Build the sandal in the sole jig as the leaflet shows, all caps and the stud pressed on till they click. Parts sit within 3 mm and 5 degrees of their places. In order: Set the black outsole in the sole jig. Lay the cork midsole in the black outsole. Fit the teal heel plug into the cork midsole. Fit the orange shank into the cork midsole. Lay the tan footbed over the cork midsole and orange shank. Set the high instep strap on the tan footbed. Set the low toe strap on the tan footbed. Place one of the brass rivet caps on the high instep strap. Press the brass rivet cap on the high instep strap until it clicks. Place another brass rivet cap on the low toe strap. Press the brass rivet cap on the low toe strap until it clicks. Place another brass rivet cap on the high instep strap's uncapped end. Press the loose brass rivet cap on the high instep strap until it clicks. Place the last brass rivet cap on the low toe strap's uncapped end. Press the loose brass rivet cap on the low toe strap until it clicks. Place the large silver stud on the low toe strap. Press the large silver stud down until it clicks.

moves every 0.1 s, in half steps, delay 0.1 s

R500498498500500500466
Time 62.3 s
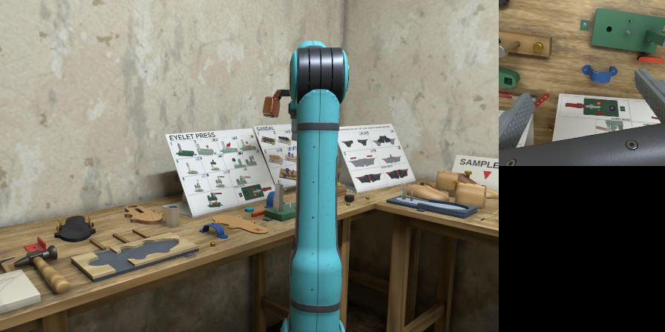C510 R546536603500600500452500412110

R469498488500484500500
R419498476500458500500
R374496463500434500500
R350496457500422502500
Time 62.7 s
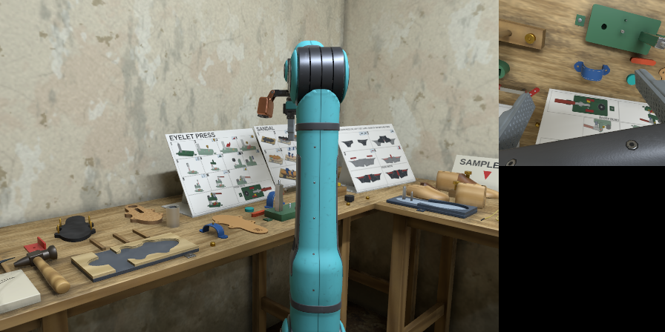C510 R538537601500600500465500406107

R348496458500420502500
R350498457500420502500
R350498457500420502500
R348496458500420502500
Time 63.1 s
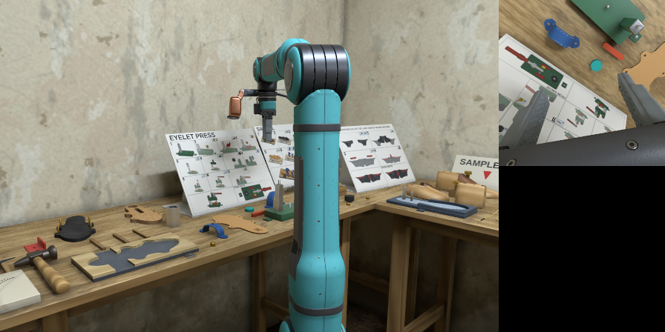C510 R512537594501600500513500401076

R348496458498420502500
R348498458498420502500
R348502458498420502500
R348508456498420502500
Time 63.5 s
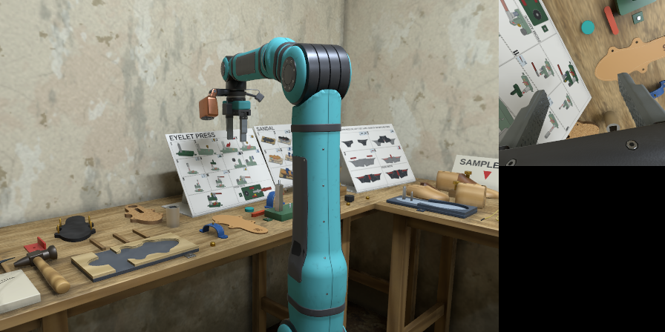C510 R486537587500600500558500418076

R350516457500420502500
R350524457500420500500
R353534459500420502500
R355544458498420500500
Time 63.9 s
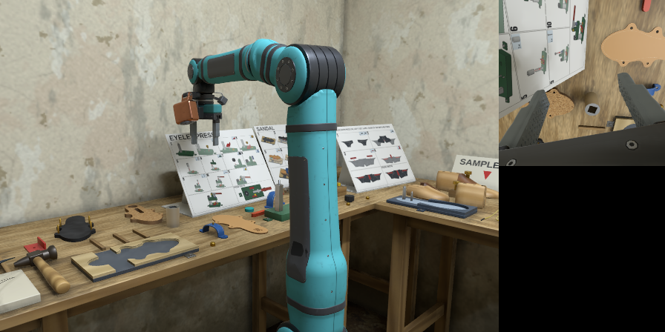C510 R460540579501600500589500454076

R357552460498418502500
R359556460498420500500
R359558462498420502500
R361558461500420502500
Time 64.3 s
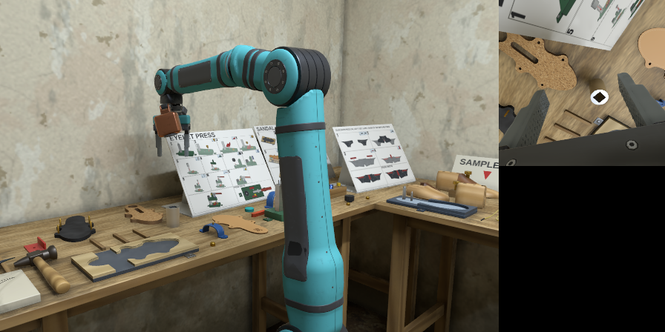C510 R435549573501600500600499502076

R361558461500436502500
R361558459500460502500
R361558461500482500500
R361558461
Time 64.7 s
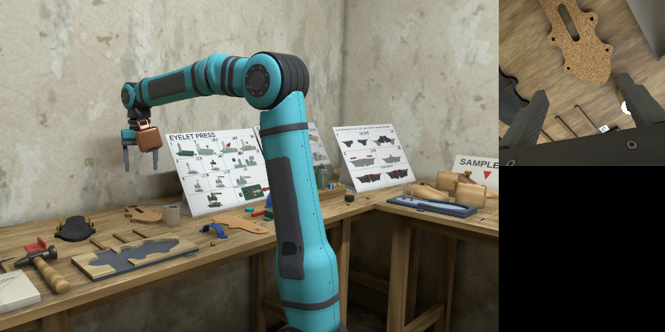C510 R410560566500600500593500536076

R361558461
R361558461498502502500
R361558461
R364560463
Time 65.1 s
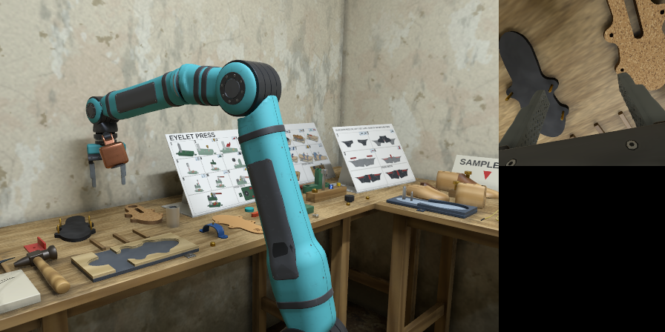C510 R386570559501600500593499538076

R379560466
R405558473
R440542484
R470522492
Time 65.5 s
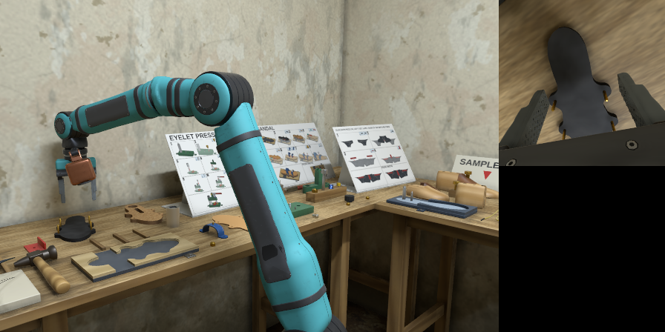C510 R366581554501600500593500537076

R489506498
R498500498
hold
hold
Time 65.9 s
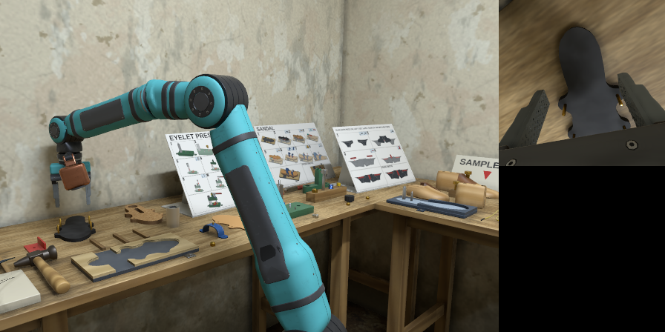C510 R363583553500600499593500537076

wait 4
R504494497
hold
hold
hold
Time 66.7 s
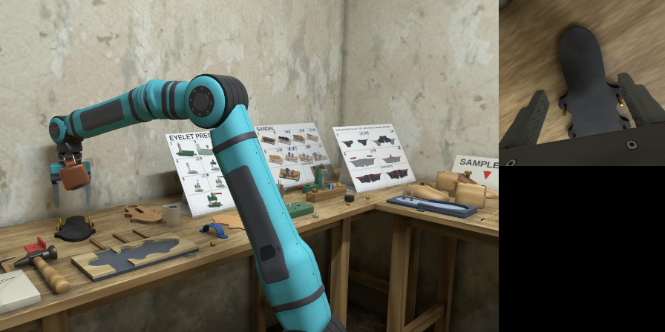C510 R363583553500600499593500537076

R502502500
R505522495
R509546492500502500500
R509562492
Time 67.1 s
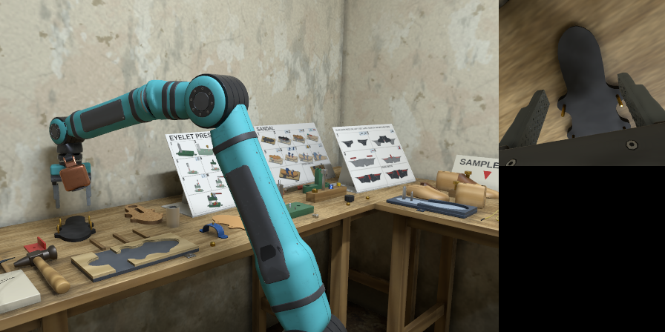C510 R364585553500600499593500537076

R505562495
R502550498
R502536498
R502518498
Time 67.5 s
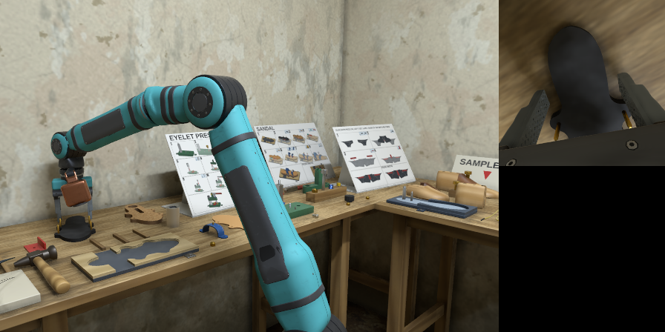C510 R364596552500600499593500536076

hold
hold
R502498500502500500460
R502498500502500500460
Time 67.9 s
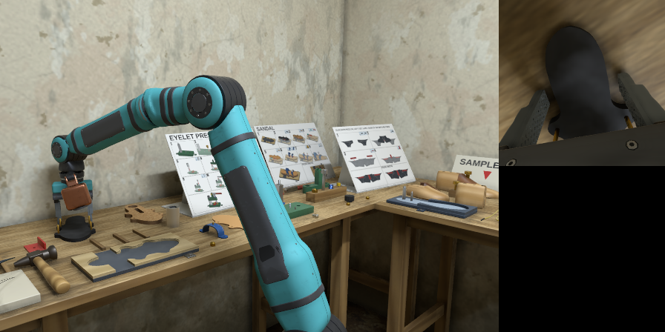C510 R364597552500600499593500536076

R502498500500500500460
R502496500500500500460
R500494500500500500490
R500486498500500500490
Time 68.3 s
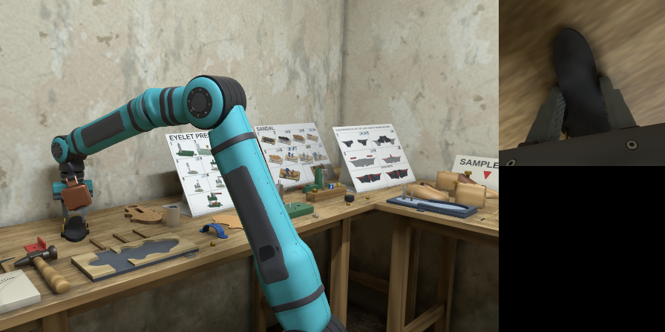C510 R364598552500600500593500536038

R502472498500500500490
R502450498500500500490
R502434500
R502444500
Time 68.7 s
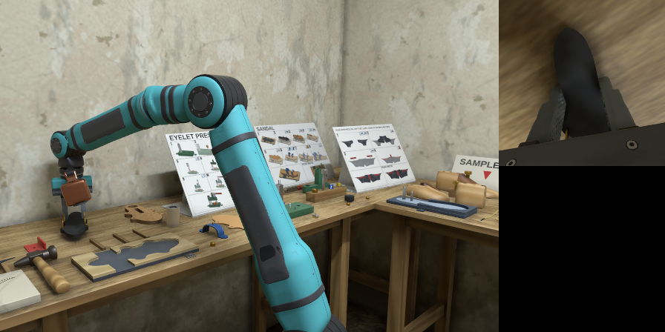C510 R364593552500600500593500536038

hold
R502490500498500500490
R500496498498500500490
R502496498500500500490
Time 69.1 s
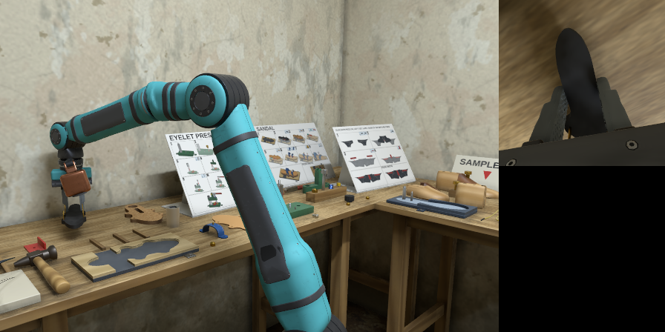C510 R364587552500600500593500536033

R502496498500500500490
hold
hold
hold
R511484485500528500500
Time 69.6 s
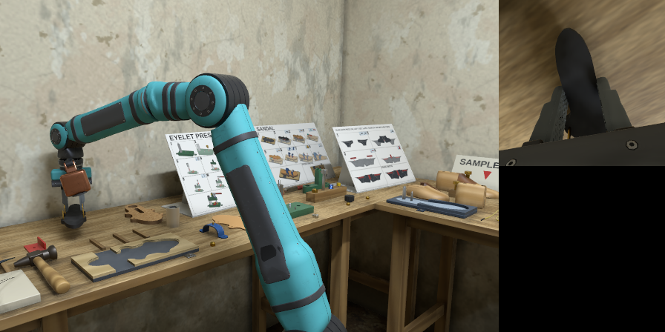C510 R364587552500600500593500536033

R521470473500556500500
R530460459500578500500
R532462457500580500500
R532470455498580500500
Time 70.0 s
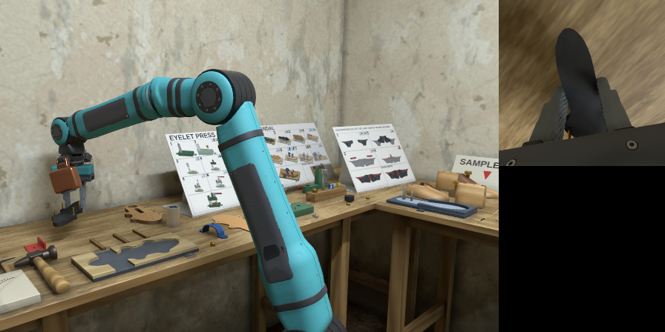C510 R368583547500600500600500505033

R532474457498580500500
R535476454498582500500
R535480454500582500500
R537484450500580500500
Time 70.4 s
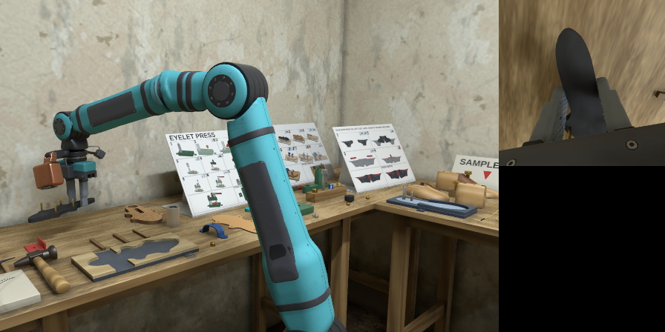C510 R373579540500600500590500456033

R537488450500580500500
R538492447498580500500
R539494449498580500500
R538496447498580502500
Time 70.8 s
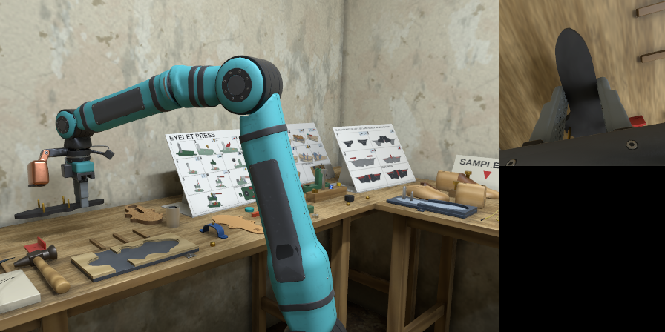C510 R379578531500600500559500419033

R538496447500580502500
R538496447500582502500
R538496447500582500500
R539496449500582500500
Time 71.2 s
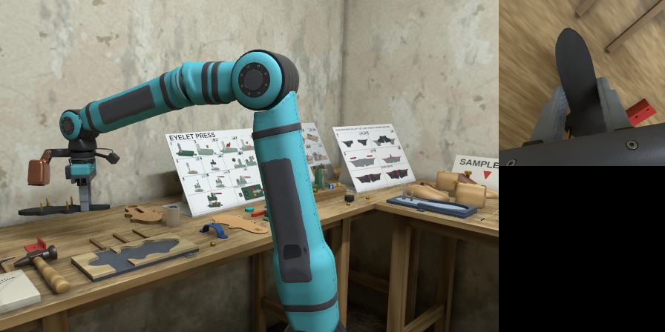C510 R386578522500600500513500401033

R538496447500580500500
R540496447500580500500
R540496447500582502500
R540496447500582502500
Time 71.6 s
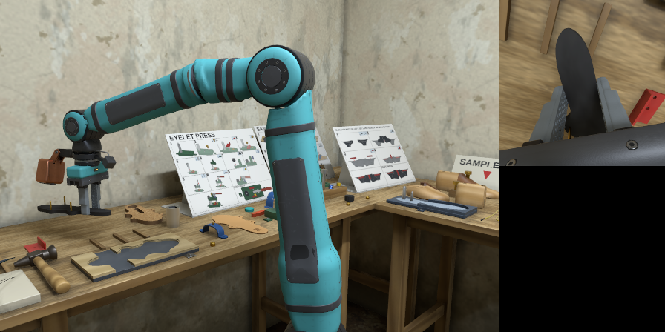C510 R393578513500600500464500407033

R538496447500582502500
R538496447498580500500
R539498449498580500500
R539496449500580500500
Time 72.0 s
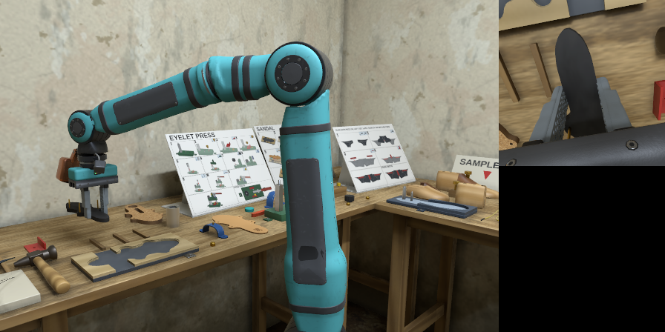C510 R400578503500600499420500440033

R538498447500582500500
R538496447500582500500
R538498447500582500500
R539498449500580500500
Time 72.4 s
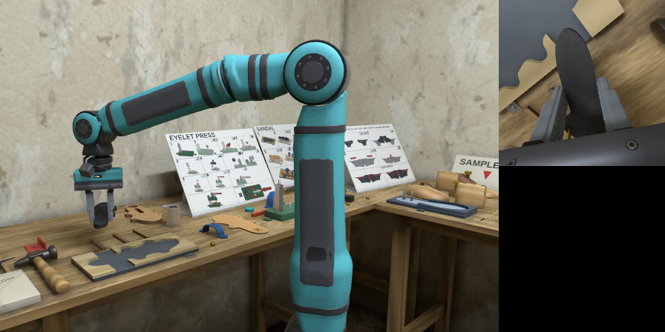C510 R406578495500600499402500480033

R537500450500580500500
R535506452500580500500
R535512452500582498500
R534518456500582498500
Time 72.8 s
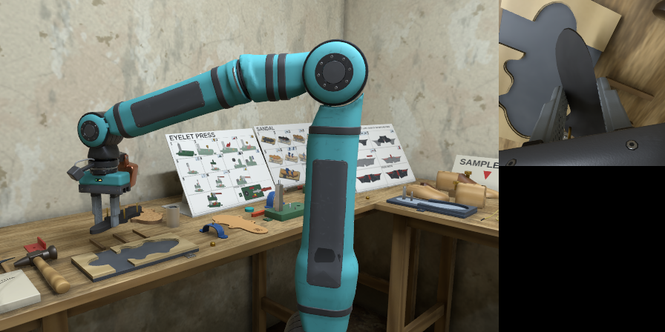C510 R412579486499600500404500528033

R532524457500578498500
R531530461500566500500
R529532463500550500500
R521524475500530500500
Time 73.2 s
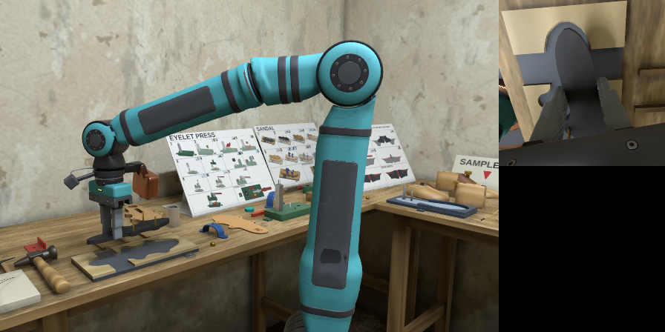C510 R418583479500600499426500568033

R511512485
hold
hold
R502496500502502500500
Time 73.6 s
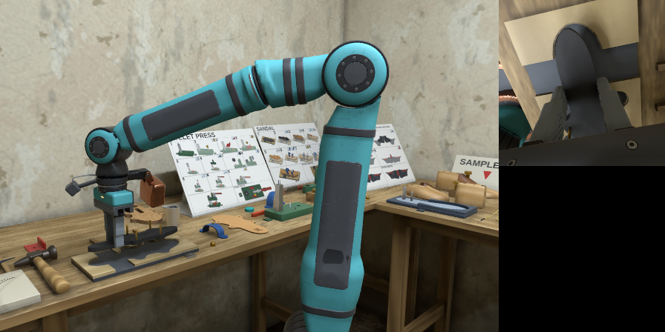C510 R419586476500600499433500574033

hold
hold
hold
R500508500498500502500
R500516498497500505500
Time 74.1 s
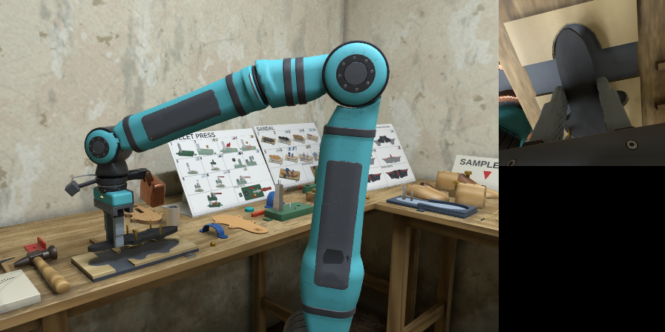C510 R419586476500600500434500575033

R500518498493502507500
R502512500493502507500
R502510500
R502512502
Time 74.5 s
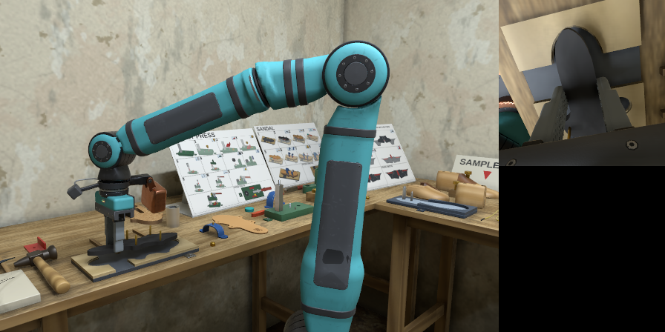C510 R419589476496600496434500575033

R502508500
R502504502
R504500501502500498500
R504504501504500497500
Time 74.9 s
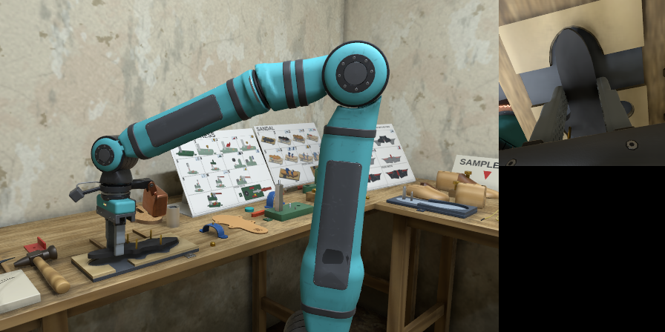C510 R419591476495600496434500575033

R504508501505500495500
R502514500507500493500
R502516500508500490500
R500516500506500491500
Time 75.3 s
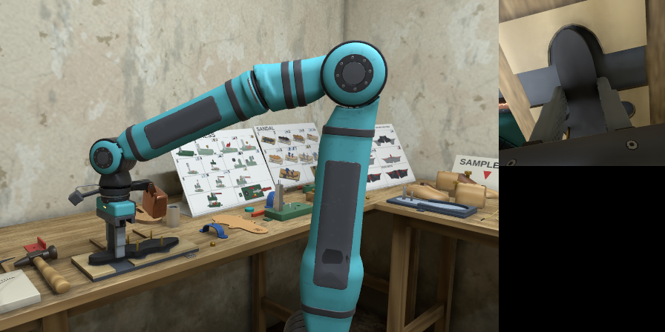C510 R419593476499600499434500575034

hold
R502502500502500498490
R502498500502500500490
R502498500502500500490
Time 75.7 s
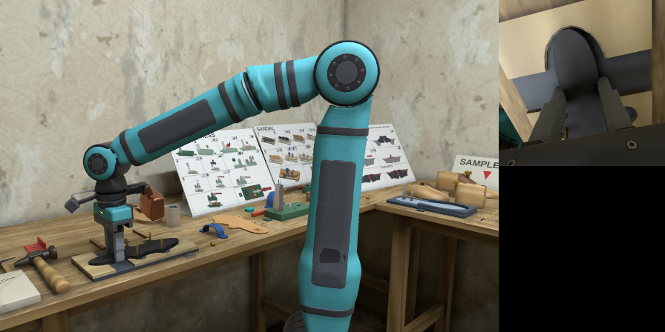C510 R419595476502600501434500575038

R502498500502500500490
R502498500500500500490
R502500500500500500490
R502498500500500498490
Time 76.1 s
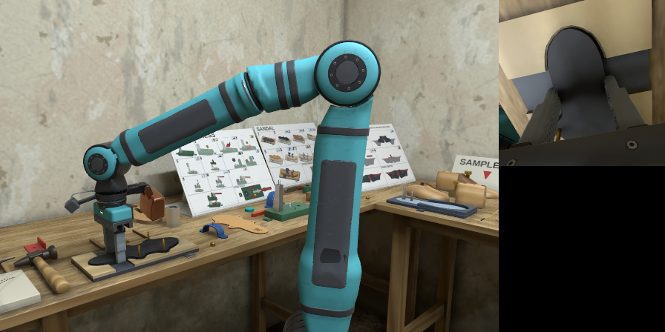C510 R419595476501600501434500575049

R502498500502500498490
R502498500502500500490
R502500500502498500490
R502500500500498500490
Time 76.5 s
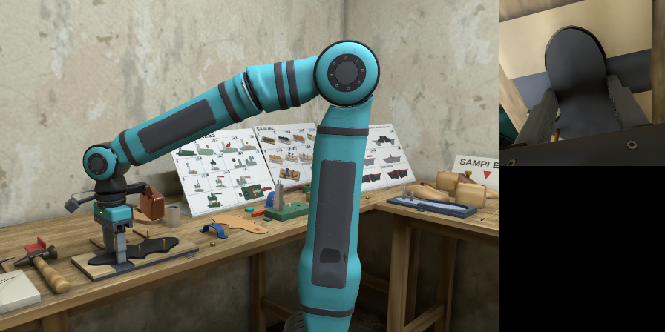C510 R419595476502600501434500575053

hold
hold
hold
R502500500502500500515
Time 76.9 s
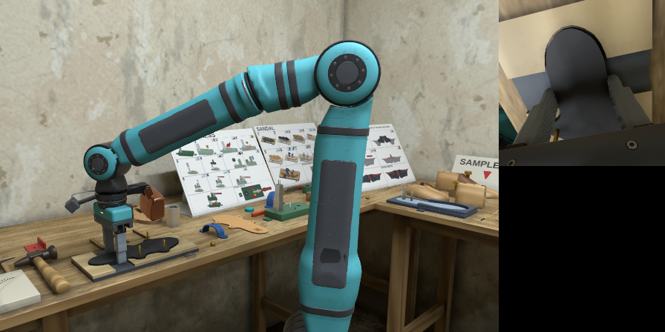C510 R419595476501600501434500575055

hold
hold
hold
R502478508498496500500
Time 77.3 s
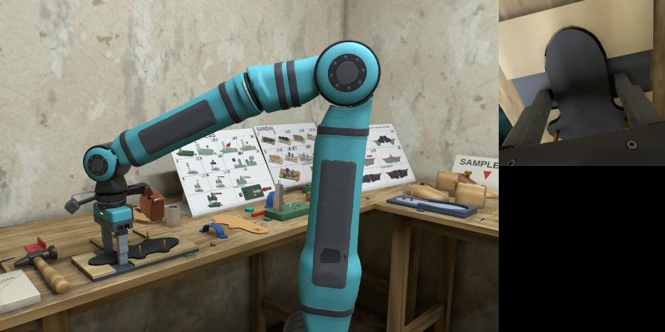C510 R419595476501600502434500575070

R500444520496488503500
R498414549496474503525
R497406586498454502500
R494424622500440500500
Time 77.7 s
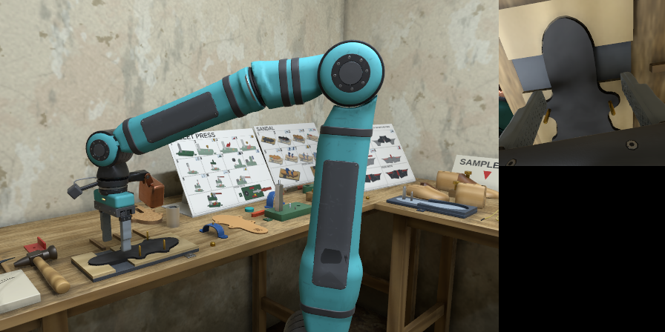C510 R419586481500600500427500568092

R491454645500432500500
R491480655500432500500
R492494661500432500500
R493498663502434500500
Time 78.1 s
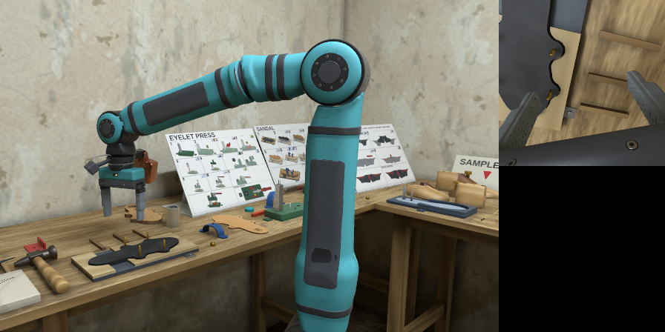C510 R417578506500600499406500535095

R493498663502434500500
R493500663502432502500
R493500663502432502500
R493500663502432502500
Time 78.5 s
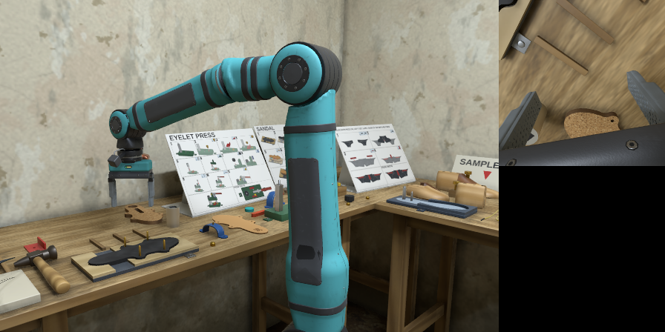C510 R415578538500600499401500489095

R492500661502434500500
R493510646502438500500
R494526622502446500500
R495532583502460500500
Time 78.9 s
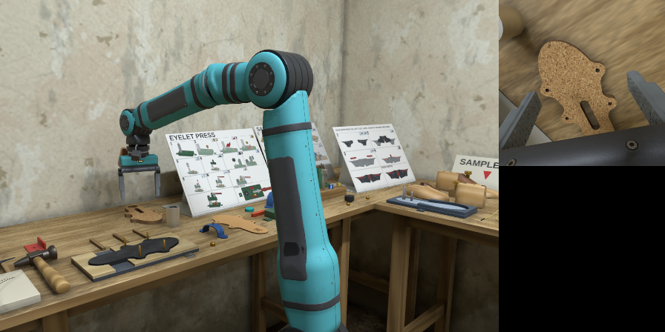C510 R414579561500600499410500457095

R497524546502476500500
R499510516
hold
hold
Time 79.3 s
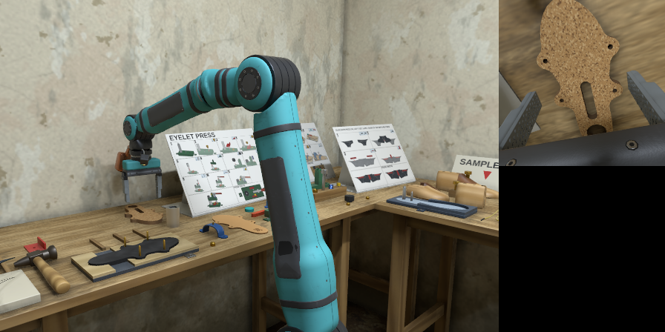C510 R413583570501600500417500444095

hold
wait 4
R495524505
R490548512500502500500
R491566514
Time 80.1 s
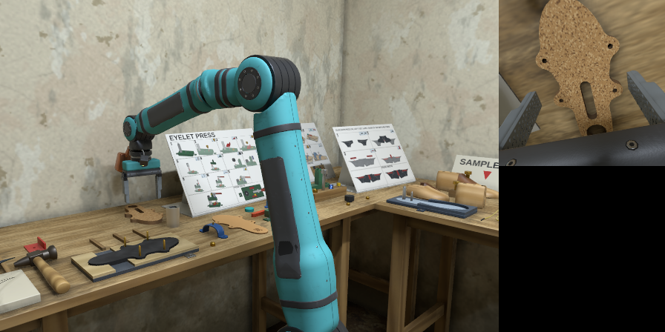C510 R413585570500600500417500444095

R495564507
R500550500
R502534498500500502500
R502518498
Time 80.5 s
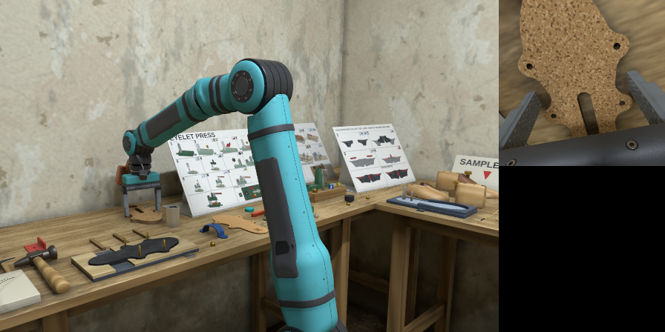C510 R412596572501600500417500445095

hold
hold
R500496498500500500460
R500496498500500500460
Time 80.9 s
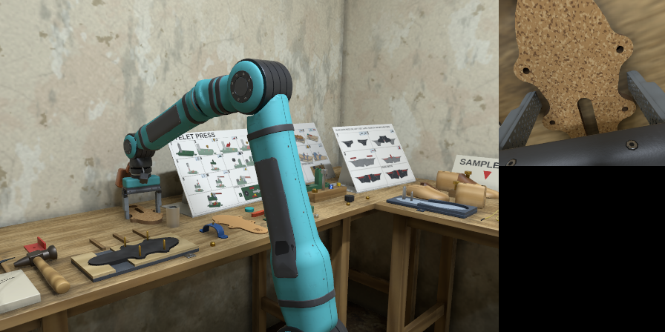C510 R412598572500600500417500445093

R500496498500500500460
R502498498500500500460
R502496498500500500490
R502486498500500500490
R500472498500500500490
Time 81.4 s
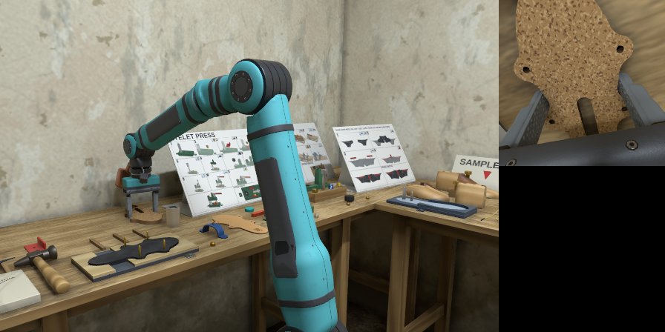C510 R412597572500600500417500445075

R500450498
R502436498
R502446498
hold
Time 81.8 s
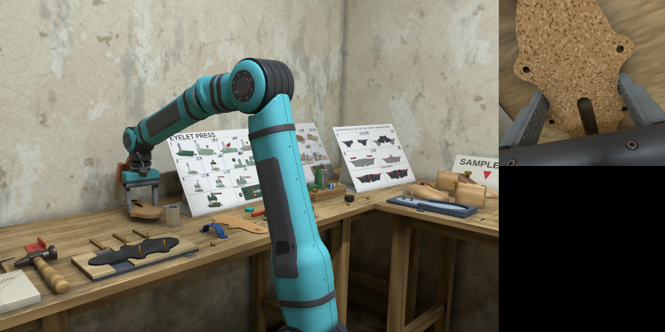C510 R411591572500600500417500445075

hold
hold
hold
R503456493502474500500
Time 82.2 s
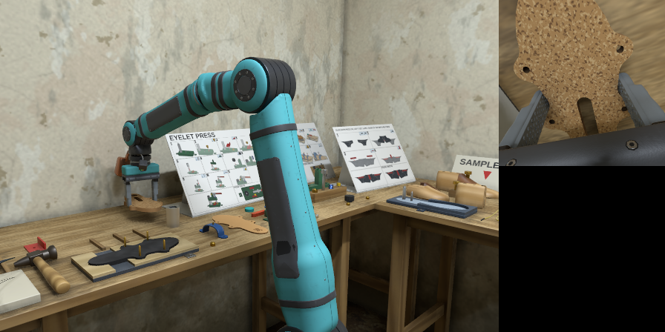C510 R411588572500600500417500445075

R503418485502450500500
R507396466500428502500
R513412444500426500500
R518442417500426500500
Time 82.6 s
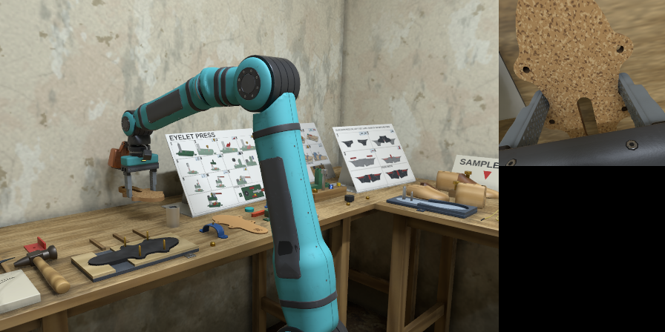C510 R412577570500600500432500427075

R521466396500426500500
R526482376498426500500
R528492370498424500500
R527496364498426500500
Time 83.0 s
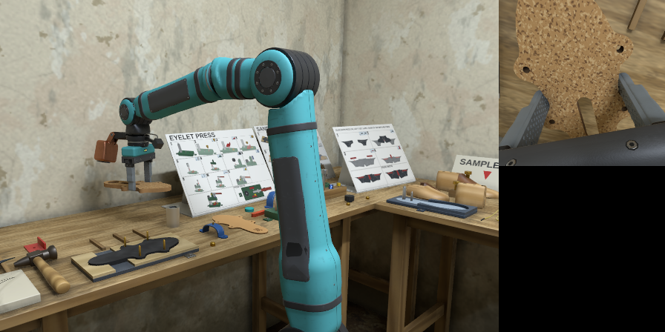C510 R415570554500600501471501404075

R527500364500426500500
R528508368498426500500
R529520372498426500500
R526538378498426500500
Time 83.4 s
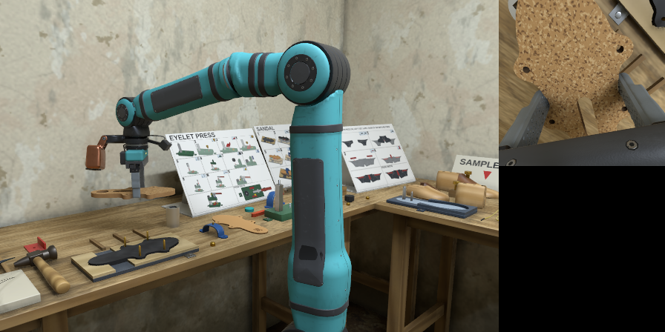C510 R420570530500600501517501401075

R524550387498428500500
R519554406498440500500
R516550429498454500500
R510534457500474500500
